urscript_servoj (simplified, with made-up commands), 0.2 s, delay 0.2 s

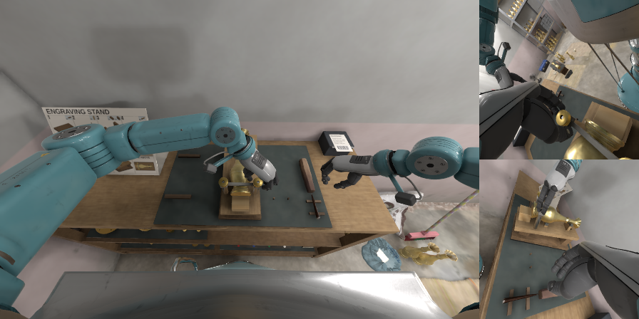R joints 110 84 -128 126 85 -35 -11, 363 -291 202, 0 0 -100, 65 76 0, 16, tips 16 31 124, 24 62 125, 7 62 125. L joints 74 18 -83 103 82 -63 -35, 362 -56 210, 18 1 -98, 39 92 8, 34, tips 15 -22 125, 23 -71 126, 6 -71 125. Torso joints 413. Base. Head 0 52. Camera 112 0 642, 61 0 -79, 0 -100 0
right: servoj([1.9117, 1.4721, -2.2297, 2.1961, 1.4859, -0.6144, -0.1859])
right: rq_move(213)
right: set_thumb([0.016, 0.031, 0.124])
right: set_index([0.024, 0.062, 0.125])
right: set_middle([0.007, 0.062, 0.125])
left: servoj([1.2951, 0.3080, -1.4544, 1.7957, 1.4316, -1.0921, -0.6073])
left: rq_move(165)
left: set_thumb([0.015, -0.022, 0.125])
left: set_index([0.023, -0.071, 0.126])
left: set_middle([0.006, -0.071, 0.125])
set_torso([0.413])
set_base([0.000, 0.000, 0.0000])
set_head([-0.0008, 0.9092])

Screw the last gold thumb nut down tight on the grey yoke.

right: rq_move(212)
right: set_thumb([0.015, 0.030, 0.124])
left: servoj([1.1206, 0.3530, -1.4299, 2.1086, 0.6357, -1.2270, 0.5302])
left: rq_move(168)
left: set_thumb([0.015, -0.023, 0.125])
set_base([0.000, 0.000, -0.0001])
